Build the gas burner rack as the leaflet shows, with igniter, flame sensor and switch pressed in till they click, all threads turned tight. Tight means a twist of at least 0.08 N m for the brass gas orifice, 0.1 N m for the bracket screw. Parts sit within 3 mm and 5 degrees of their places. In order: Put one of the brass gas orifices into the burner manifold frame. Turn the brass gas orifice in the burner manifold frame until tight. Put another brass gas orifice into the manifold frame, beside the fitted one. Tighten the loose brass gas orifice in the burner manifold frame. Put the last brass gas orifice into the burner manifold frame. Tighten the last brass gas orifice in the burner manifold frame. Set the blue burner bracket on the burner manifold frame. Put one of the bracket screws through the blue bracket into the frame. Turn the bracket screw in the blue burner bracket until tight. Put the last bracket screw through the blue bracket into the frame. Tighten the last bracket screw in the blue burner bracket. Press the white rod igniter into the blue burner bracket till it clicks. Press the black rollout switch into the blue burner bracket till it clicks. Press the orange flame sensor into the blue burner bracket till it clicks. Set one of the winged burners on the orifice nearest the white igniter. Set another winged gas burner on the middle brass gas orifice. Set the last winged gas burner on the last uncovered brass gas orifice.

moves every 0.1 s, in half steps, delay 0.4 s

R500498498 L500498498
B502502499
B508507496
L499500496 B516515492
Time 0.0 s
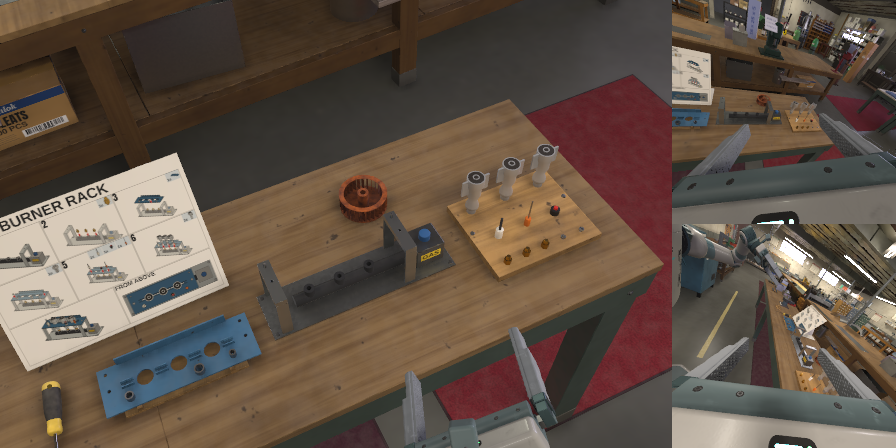C552 R669697391404527491482466592128e747757369 L535690345501540591588457518128e479705235

B524522488
R491498497 B531529485
B538534482
B543539480
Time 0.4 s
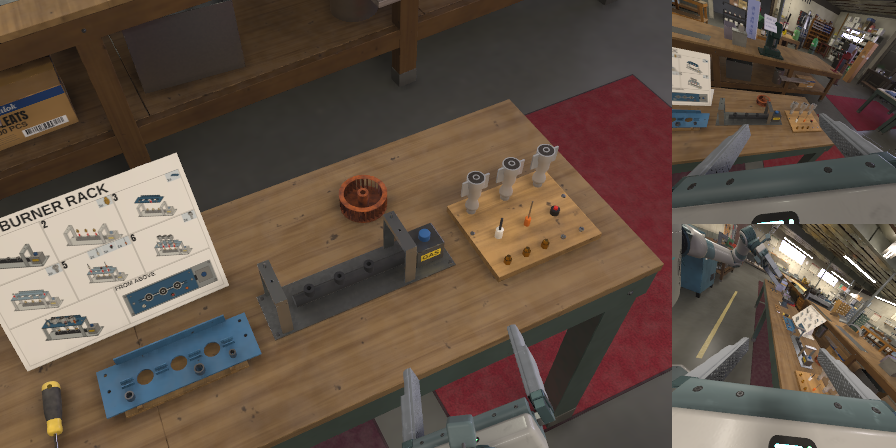C552 R668697391404527491482466593128e746757369 L534689346501540591589457518128e478705236

B546542477
B549544476
B551545475
B551546475
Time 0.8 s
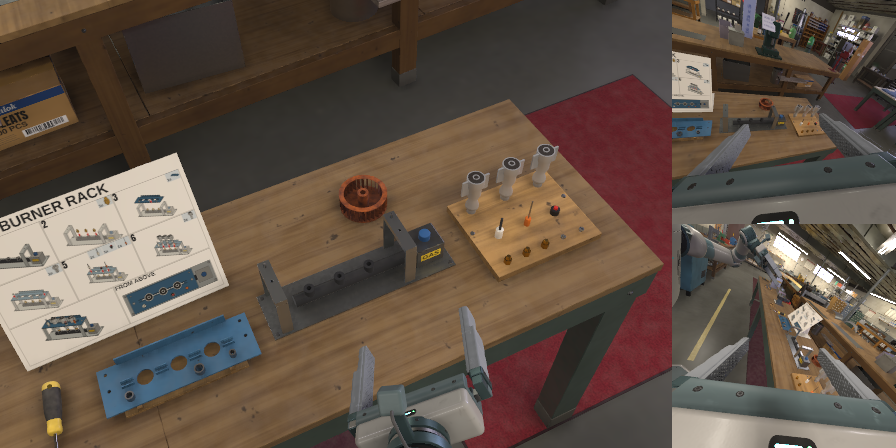C552 R654697393404527496487466593128e734757368 L519690355506540591589457513128e460706246

B550545476
B547542477
B543538479
B538534481
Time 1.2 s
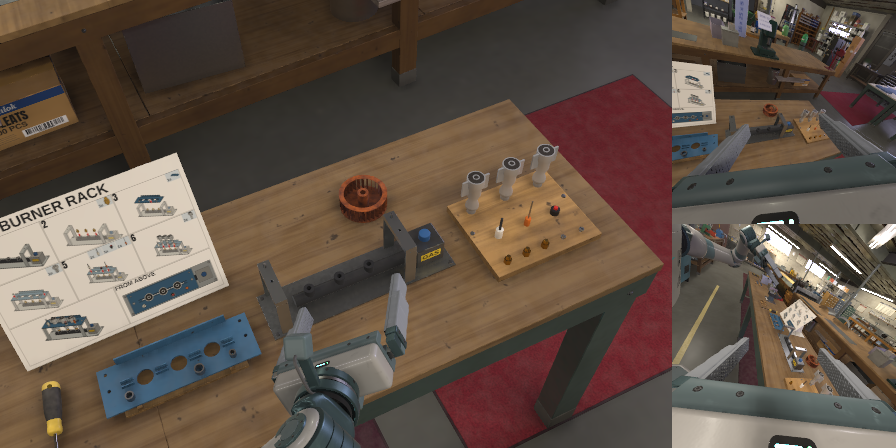C552 R636697398404527503493466594128e714757367 L498690369512541591590457507128e433705265

B532529484
L504496497 B525523488
B517516492
B509509495
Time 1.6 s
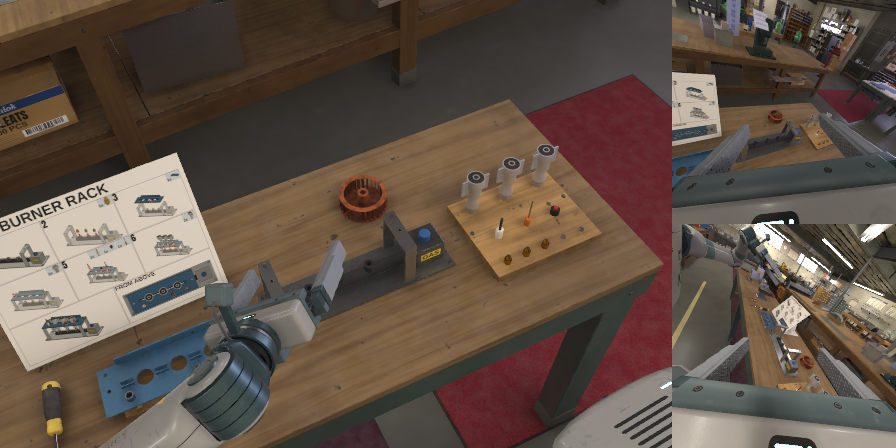C552 R620697403404527509500466594128e695757367 L480690384519541590590456501128e407705285

hold
hold
hold
hold
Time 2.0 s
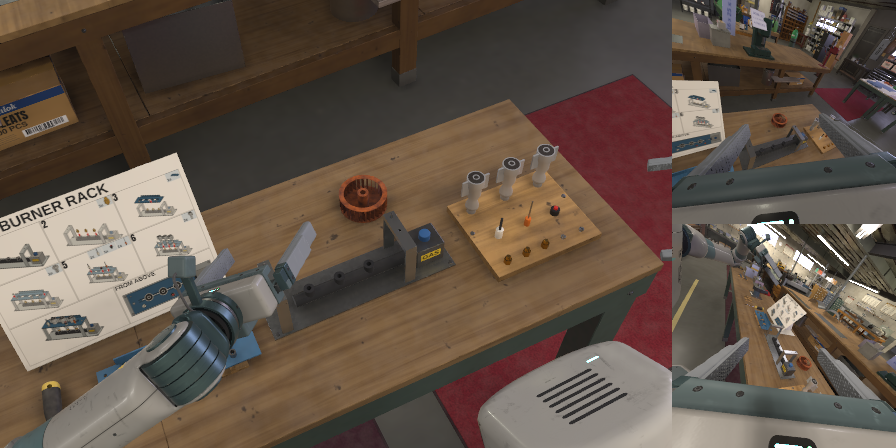C552 R611697406405527512503467594128e684757368 L471690392522541589590456498128e393705297

hold
hold
hold
hold
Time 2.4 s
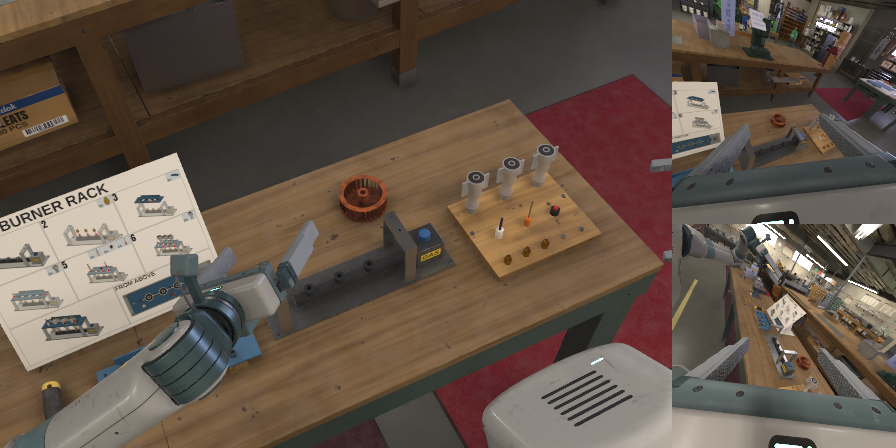C552 R613697406404527513503466594128e683757367 L472689391522540589590457498128e393705298

hold
hold
hold
hold
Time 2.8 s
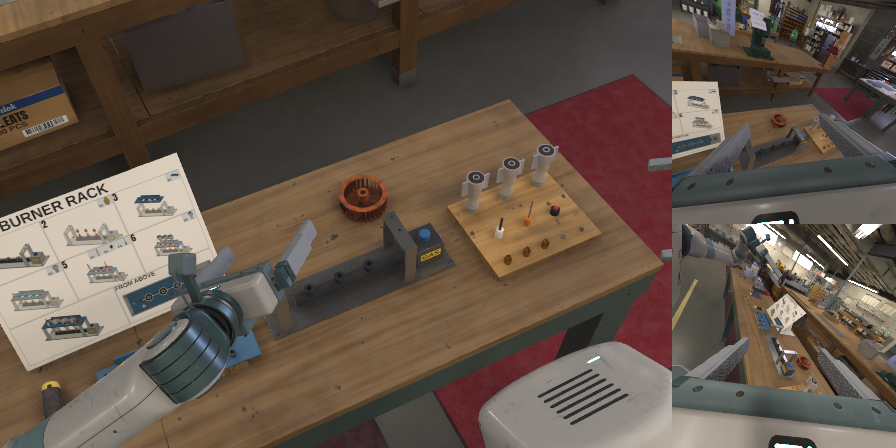C552 R612697406405527512503466594128e683757367 L472690392522541589590457498128e393705298

R496498499
R492500501500498500500
R488502504500496498500
R483504509e492498515
R479506509501494496500e489496522
R474508512501494496500e486498527
R470508515501492496500e486494529
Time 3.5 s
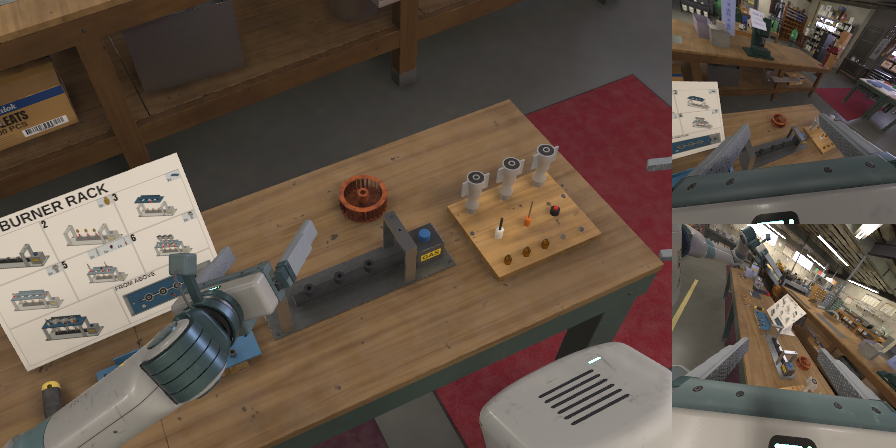C552 R611697406404527512502467594128e683757368 L472690392522541589590457498128e393705298

R464510516501492494500e485494531
R460510519501490494500e483492533
R455514520503490491500e481490535
R451516520503488491500e482488537
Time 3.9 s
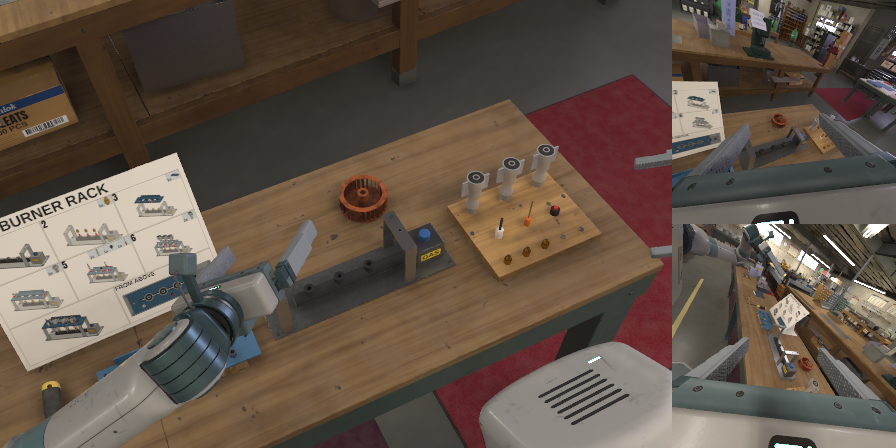C552 R608698409405529509498466594128e682757370 L472690392522541589590457498128e393705298

R447518521503488491500e480486540
R443520521502488489500e478484542
R438522520504488487500e477482544
R436524518504486487500e475480547
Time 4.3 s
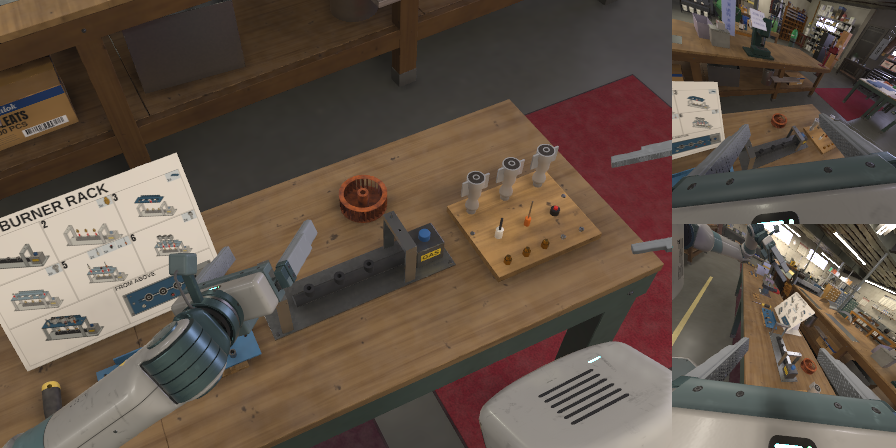C552 R601701412406533504492466594128e679755376 L472690392522541589590457498128e393705298

R434526519506486485500e473478549
R432530519506484485500
R432532517507484483500
R432536515507484481500
